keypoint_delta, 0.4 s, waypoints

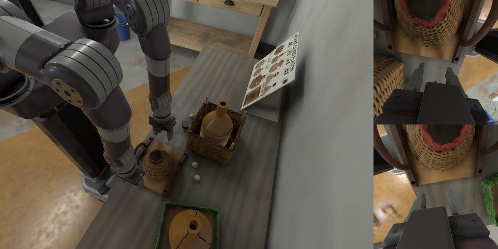R -168 708 257, -1 100 0, 91 1 -42, 54. L -71 710 470, 0 100 0, -90 0 43, 55. Base. Camera 766, 3 80 60, 100 -4 0

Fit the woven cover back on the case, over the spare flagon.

R502535498 L504534500500499500499499499 B500500500
